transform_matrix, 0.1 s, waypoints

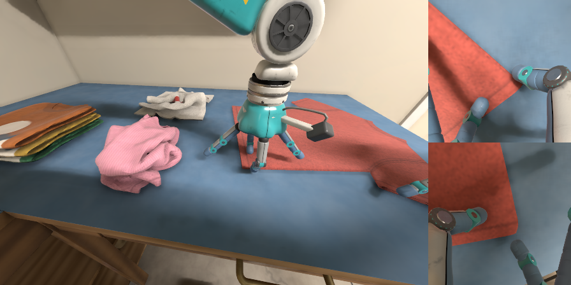R 345 -354 24, 1 0 -100, -99 -11 -1, 38, tips 0 -26 123, 94 0 111, 0 26 123, -96 0 109. L 394 -34 21, 0 0 -100, -99 -11 0, 38, tips 0 26 123, 95 0 110, 0 -26 123, -95 0 110. Base. Head 9 37. Camera 163 13 230, 79 12 -61, 15 -99 0
right matrix: 0.109 -0.994 0.005 0.345 -0.994 -0.109 0.001 -0.354 -0.001 -0.005 -1.000 0.024; gripper: 0.038; thumb: 0.000 -0.026 0.123; index: 0.094 0.000 0.111; middle: 0.000 0.026 0.123; ring: -0.096 0.000 0.109
left matrix: 0.106 -0.994 -0.004 0.394 -0.994 -0.106 0.004 -0.034 -0.004 0.003 -1.000 0.021; gripper: 0.038; thumb: 0.000 0.026 0.123; index: 0.095 0.000 0.110; middle: 0.000 -0.026 0.123; ring: -0.095 0.000 0.110
base: 0.000 0.000 0.000
head: 0.149 0.650

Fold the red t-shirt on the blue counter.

right matrix: 0.105 -0.994 -0.001 0.344 -0.994 -0.105 0.001 -0.355 -0.001 0.000 -1.000 0.019; gripper: 0.039; index: 0.097 0.000 0.108; ring: -0.096 0.000 0.108
left matrix: 0.106 -0.994 -0.003 0.394 -0.994 -0.106 0.003 -0.034 -0.003 0.002 -1.000 0.016; index: 0.096 0.000 0.108; ring: -0.096 0.000 0.108
head: 0.149 0.641
